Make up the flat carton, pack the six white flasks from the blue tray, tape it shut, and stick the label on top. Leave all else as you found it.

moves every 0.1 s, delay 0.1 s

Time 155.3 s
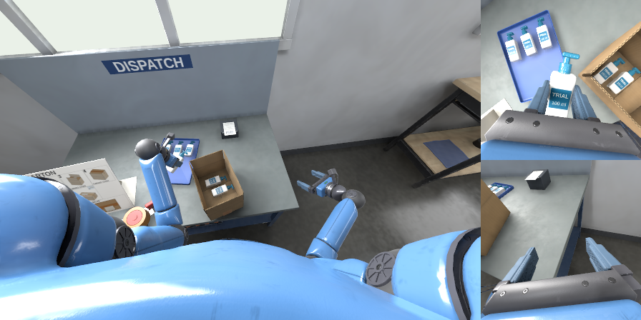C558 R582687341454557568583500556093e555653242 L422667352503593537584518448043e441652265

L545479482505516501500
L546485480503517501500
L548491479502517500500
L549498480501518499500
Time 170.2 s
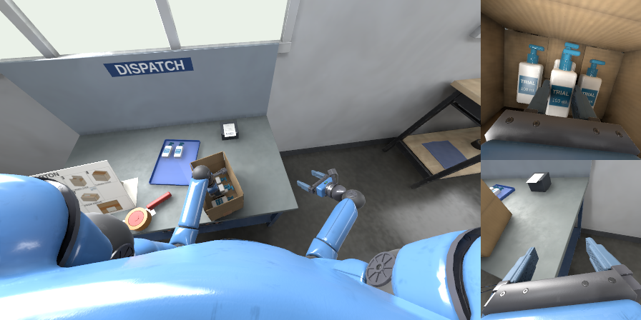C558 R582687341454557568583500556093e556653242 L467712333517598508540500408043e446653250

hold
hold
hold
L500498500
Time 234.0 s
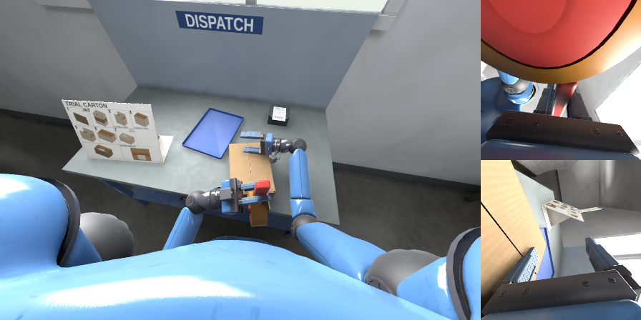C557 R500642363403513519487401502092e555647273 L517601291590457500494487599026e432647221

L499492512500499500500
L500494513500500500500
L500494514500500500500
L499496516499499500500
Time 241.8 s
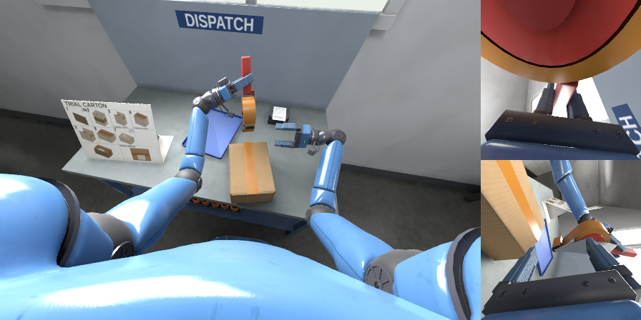C558 R536632365403514519487401503093e567643280 L510588401588460525494543590026e451632309

R500485499e500485500 L500484499e500484500
R500481499e500481500 L500480499e500481500
R500477499e500479500 L500476499e500479501
R500473499e500479501 L500473499e500478502
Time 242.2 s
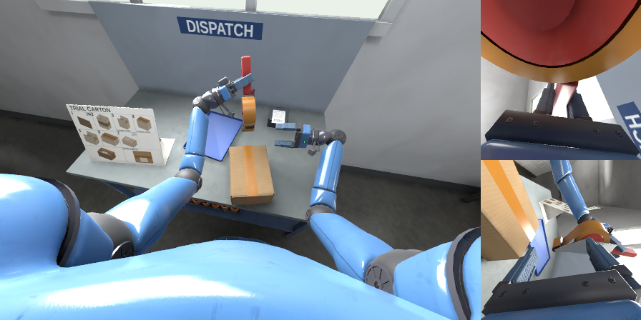C558 R536632365403514519487401503093e567644280 L510587401588460525494543590026e451633309

R500474500e500479501 L500474499e500479501
R500478500e500479501 L500476499e500479501
R500480499e500480500 L500478499e500479501
R500479499e500480500 L500478500e500479501
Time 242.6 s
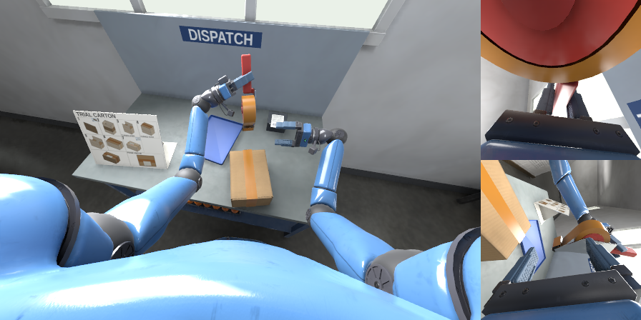C558 R536630365403514519487401503093e568643280 L510586401588460525494543590026e451633310

R500480499e500480500 L500480500e500479500
R500480499e500480500 L500479499e500479500
R500479499e500480500 L500478499e500479500
R500479499e500480500 L500478499e500479500
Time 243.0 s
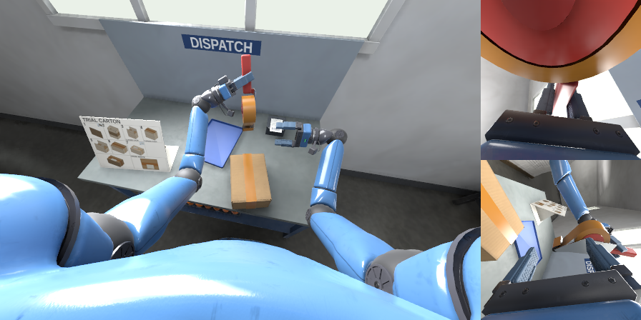C558 R536630365403514519487401503093e568642280 L510586401588460525494543590026e451631310

R500479499e500480500 L500478499e500479500
R500479499e500480500 L500478499e500479501
R500480500e500480500 L500479499e500479500
R500478500e500479500 L500478499e500479501
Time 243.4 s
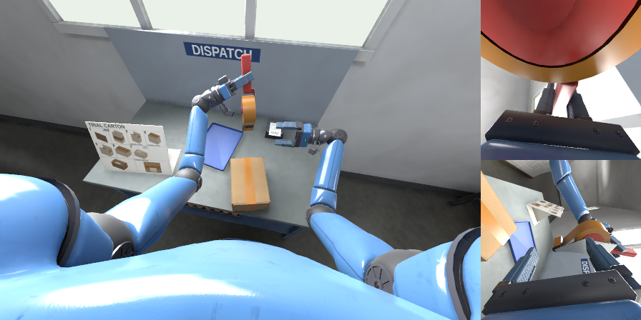C558 R536630365403514519487401503093e568643280 L510586401588460525494542590026e451633310

R500478499e500479500 L500478500e500479501
R500480499e500480500 L501479500e500479501
R500480499e500480500 L501479499e500480500
R499479499e500480500 L500478499e500480500
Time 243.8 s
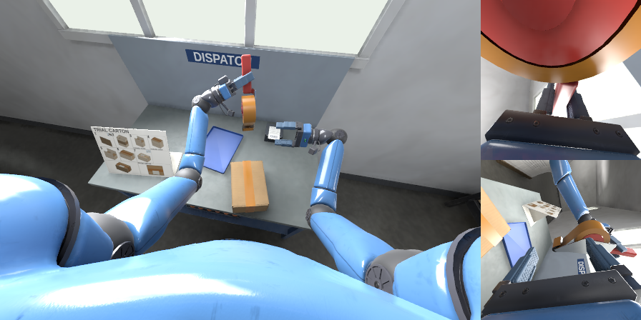C558 R536630365403514519487401503093e568643280 L510586401588460525494542590026e451632310

R499479499e500480500 L500479499e500479500
R500480499e500480500 L500479499e500479500
R500482499e500480499 L500481499e500480500
R500486499e500481499 L500485499e500481499
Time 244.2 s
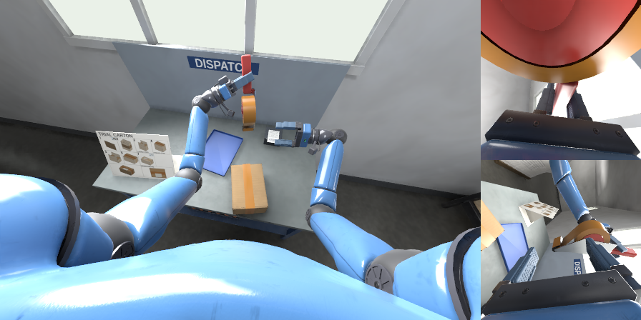C558 R536631365403514519487401503093e568643280 L510586401588460525494542590026e451633310

R500490499e500487499 L500490499e500487499
hold
R500499500 L500498500
hold
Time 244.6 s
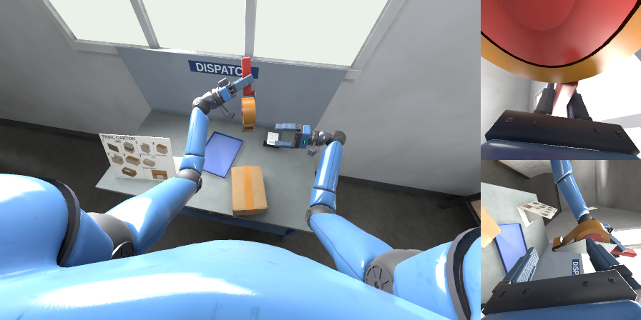C558 R536632365403514519487401503093e567643280 L510588401588460525494542590026e451632309

hold
hold
hold
B500498500
B500493500
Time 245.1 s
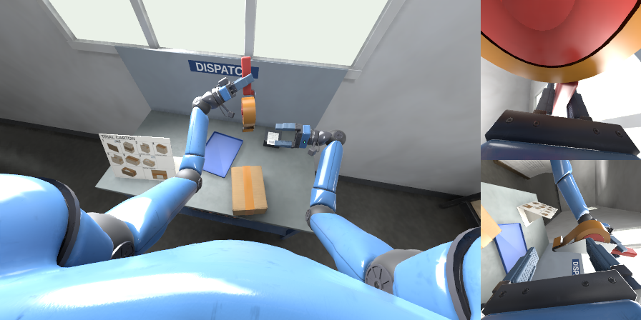C558 R536632365403514519487401503093e567643280 L510588401588460525494543590026e451632309

B500488500
B500484500
R504499499500500500500 B500479500
B499474500
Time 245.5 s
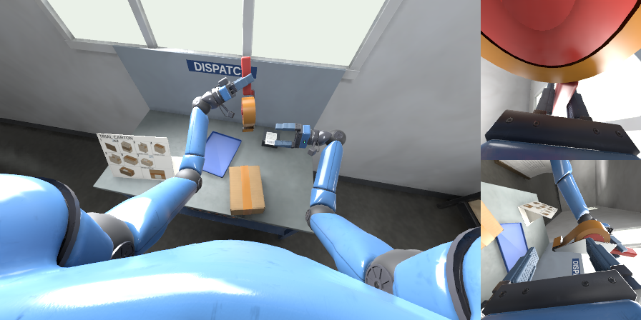C558 R536632365403514519486401503093e568643280 L510588401588460525494543590026e452632309

B499469501
B500465501
B500461500
R501500499 B499458500
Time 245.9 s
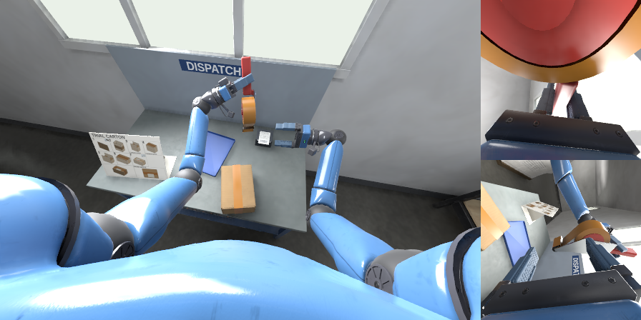C558 R536632365403514519486401503093e568642280 L510588401588460525494542590026e452632309

B499454500
B500451500
B500448500
B499445501
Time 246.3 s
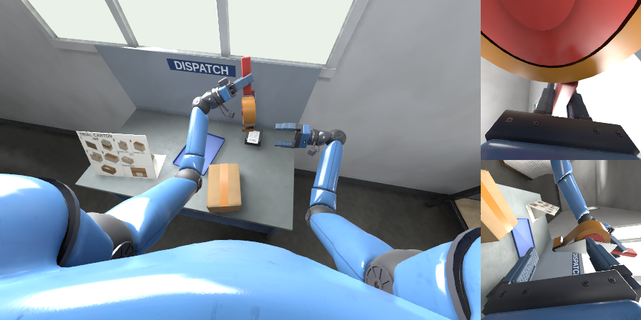C558 R536632365403514519486401503093e568643280 L510588401588460525494543590026e452632309

B499443501
B499441500
B499439500
B499438500
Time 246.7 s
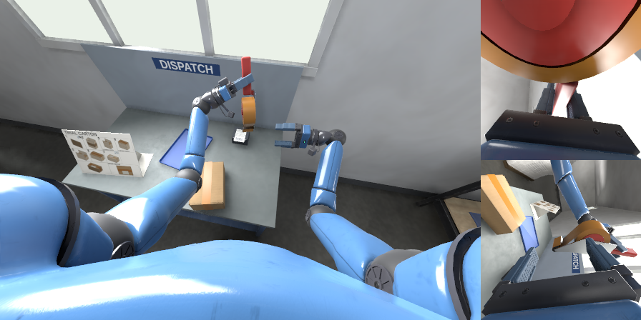C558 R536632365403514519486401503093e568643280 L510588401588460525494543590026e451632309

B500437500
B500437500
B499437501
B499437501
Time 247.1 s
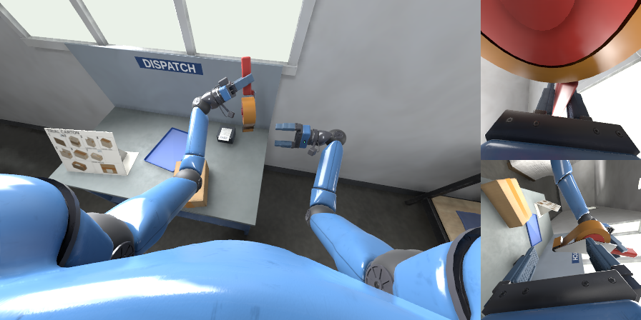C558 R536632365403514519486401503093e567643280 L510588401588460525494543590026e451632309

R499499499 B499437500
B499440500
B499441500
B500442501
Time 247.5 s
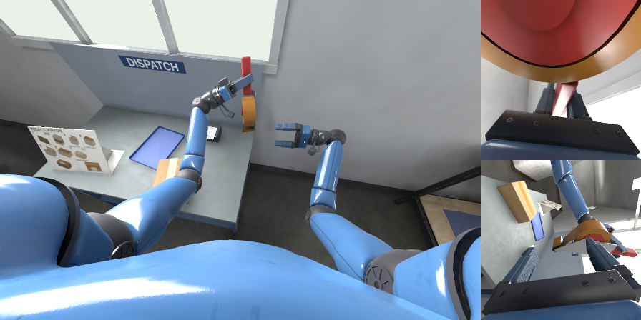C558 R535632365403514519486401503093e567643280 L510588401588460525494543590026e451632309

B500445501
B500448500
B499451500
B499454500
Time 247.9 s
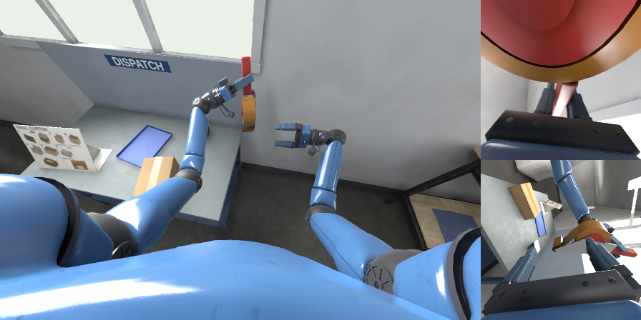C558 R535632365403514519486401503093e567643280 L510588401588460525494543590026e451632309

B499457500
B500461500
B500465500
B500469500
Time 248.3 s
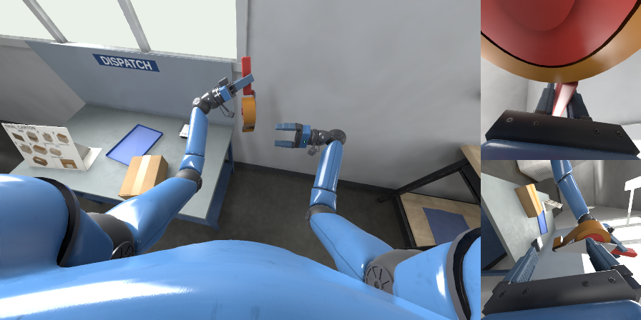C558 R535632365403514519486401503093e569643280 L510588401588460525494542590026e452632309

B499474501
B499479501
B500484500
B500488500
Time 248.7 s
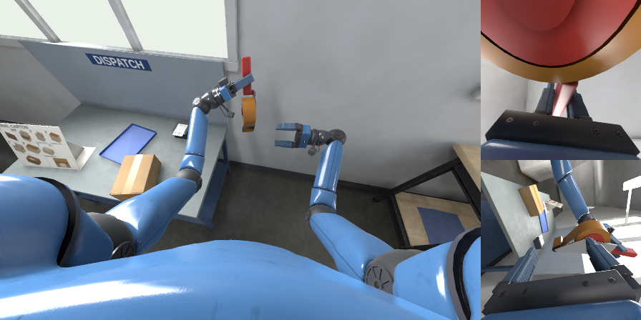C558 R535632365403514519487401503093e566642280 L510588401588460525494543590026e450632309

B500493500
hold
B503499500
B506499500
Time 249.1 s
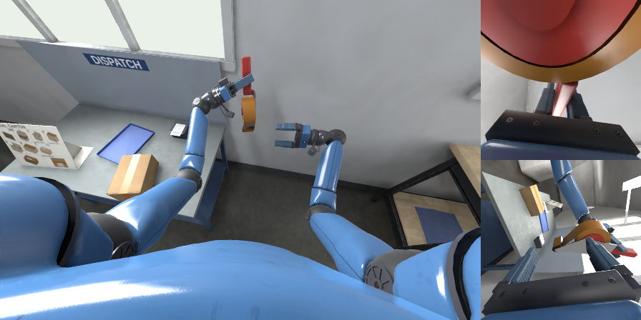C558 R535632365403514519486401503093e567643280 L510588401588460525494542590026e451632309

B509498501
B513497501
B517496502
B519496502
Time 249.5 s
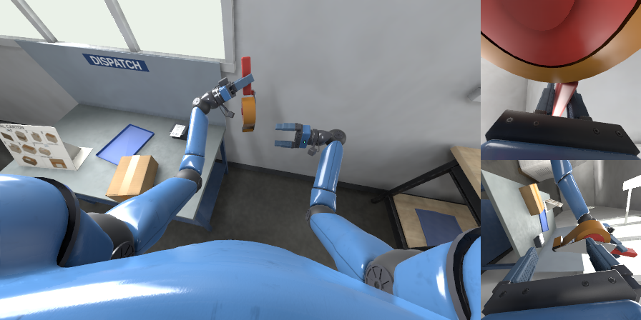C558 R536632365403514519486401503093e568643280 L510588401588460525494542590026e452632310

B522495502
B525494502
B527494503
B528494503
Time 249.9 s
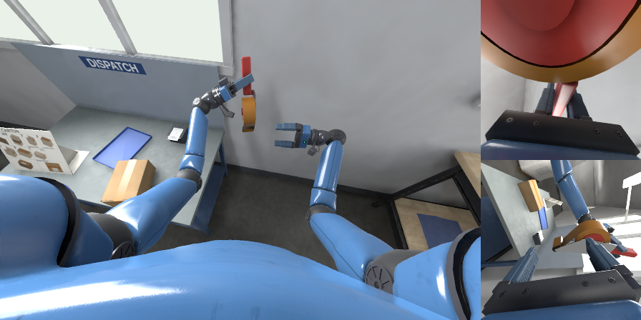C558 R536632365403514519486401503093e567643280 L510588401588460525494542590026e451632310

B530493503
B531493503
B532493503
B532493503
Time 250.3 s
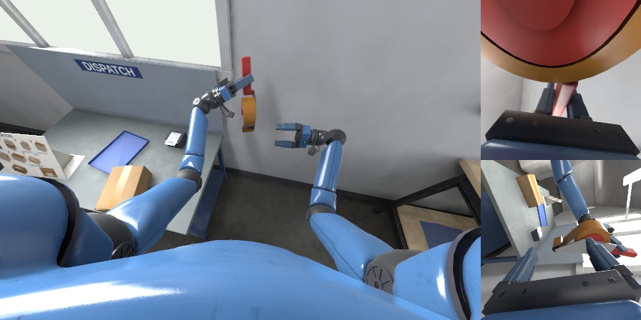C558 R536632365403514519486401503093e567643280 L510588401588460525494542590026e451632309

B532493504
B532493504
B531493503
B529493502
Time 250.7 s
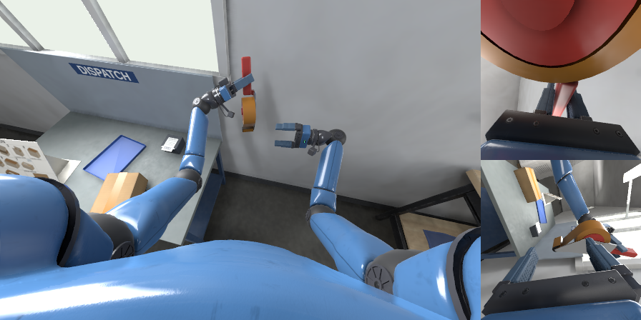C558 R536632365403514519486401503093e567643280 L510588401588460525494543590026e451632309

B527494503
B525494503
B523495502
B521495502
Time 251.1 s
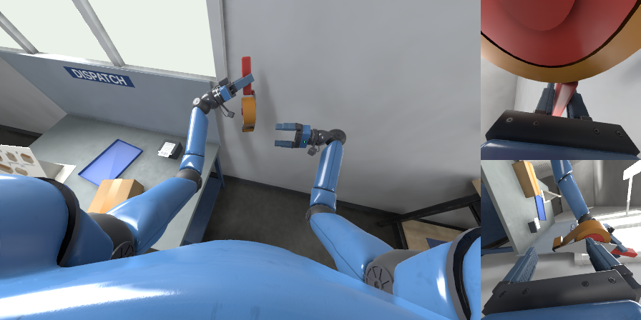C558 R536632365403514519486401503093e567642279 L510588401588460525494543590026e451632309

B517496502
B514497501
B511498501
B507498501
